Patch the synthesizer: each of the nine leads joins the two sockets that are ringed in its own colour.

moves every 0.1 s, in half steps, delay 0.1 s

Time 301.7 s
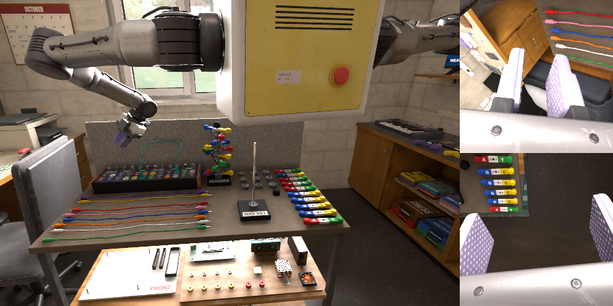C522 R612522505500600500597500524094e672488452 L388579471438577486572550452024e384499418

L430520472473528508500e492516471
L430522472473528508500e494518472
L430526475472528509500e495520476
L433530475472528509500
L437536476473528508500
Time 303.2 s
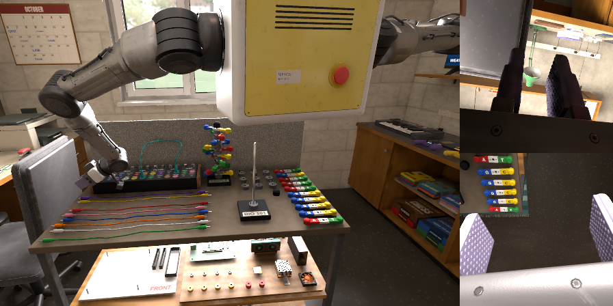C522 R612522505500600500597500524094e672488452 L350617459414550493508501400024e388524416

L497534500499502501500
L500512500500500500500
hold
hold
L499524501
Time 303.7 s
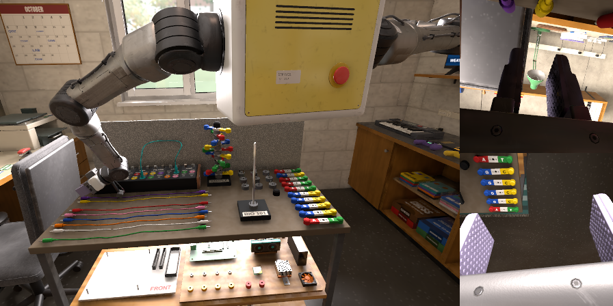C522 R612522505500600500597500524094e672488452 L350623459413550494507500400024e392530419

L497548503
L500554503
L501542501
L500522500
L500508500
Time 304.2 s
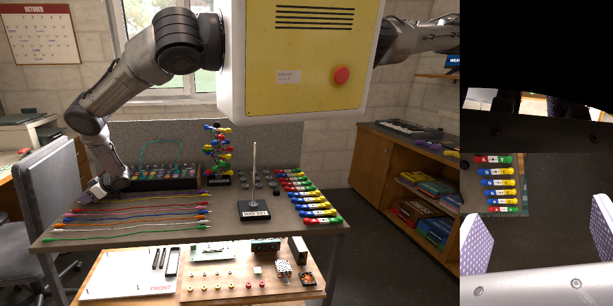C522 R612522505500600500597500524094e672488452 L350633459413550494507500400024e397538422

L500502500500502500476
hold
hold
hold
hold
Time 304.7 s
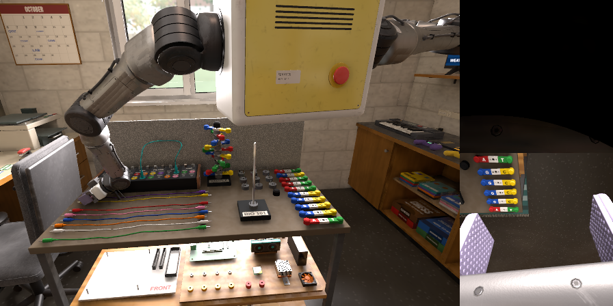C522 R612522505500600500597500524094e672488452 L350633459413549495506500400019e398539422

hold
hold
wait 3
L508474500503496497500
L516444504507492493500
L517432508515484487500e458434477
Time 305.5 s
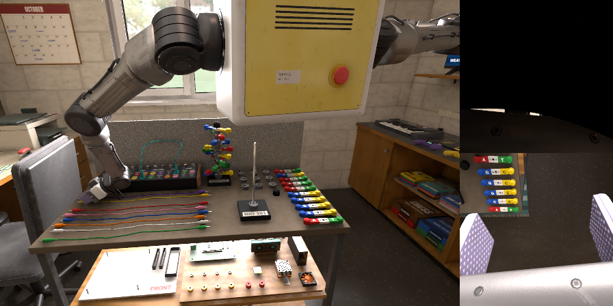C522 R612522505500600500597500524094e672488452 L351630459414551494508501400010e394534420

L517440511522478482500
L522448512526476481500
L523452513526476481500
L523456516526476481500
L525458518526474481500
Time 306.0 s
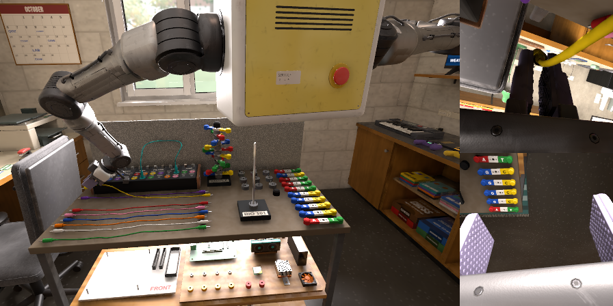C522 R612522505500600500597500524094e672488452 L356616462424564490525516405010e388524415

L527460518525474479500
L529462519525476479500
L530466520528476479500
L530470520528476479500
L532470522526476481500
